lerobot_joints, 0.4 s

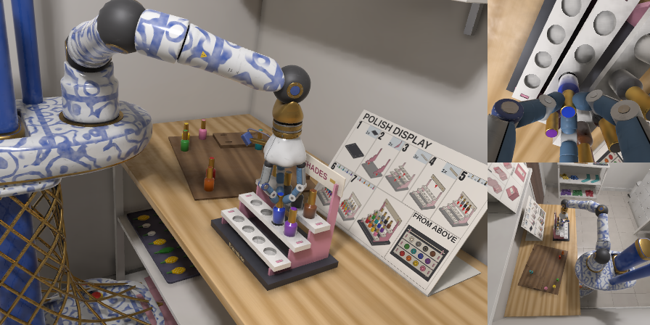R joints -83 -68 -112 82 -62 69 -24, 344 -471 152, 7 1 -100, 100 0 7, 10, tips 0 -13 146, 11 7 146, -11 7 146. Torso joints 588. Base. Camera -201 -1143 626, 50 76 -42, 86 -51 10
{"j1.pos": -82.6, "j2.pos": -67.6, "j3.pos": -112.2, "j4.pos": 82.5, "j5.pos": -61.6, "j6.pos": 69.5, "j7.pos": -24.3, "grip.pos": 7, "thumb_x.pos": 0.0, "thumb_y.pos": -13.3, "thumb_z.pos": 145.6, "index_x.pos": 10.8, "index_y.pos": 6.7, "index_z.pos": 145.6, "middle_x.pos": -10.9, "middle_y.pos": 6.6, "middle_z.pos": 145.9, "t1.pos": 587.8, "forward.pos": 0.0, "left.pos": 0.0, "turn_left.pos": 0.0}

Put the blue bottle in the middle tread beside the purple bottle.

{"j1.pos": -82.7, "j2.pos": -68.3, "j3.pos": -112.9, "j4.pos": 82.7, "j5.pos": -62.3, "j6.pos": 68.5, "j7.pos": -24.0, "grip.pos": 4, "thumb_x.pos": 0.0, "thumb_y.pos": 5.6, "thumb_z.pos": 134.6, "index_x.pos": -12.1, "index_y.pos": -7.3, "index_z.pos": 128.7, "middle_x.pos": 11.5, "middle_y.pos": -6.8, "middle_z.pos": 129.5, "t1.pos": 587.8, "forward.pos": 0.0, "left.pos": 0.0, "turn_left.pos": 0.0}
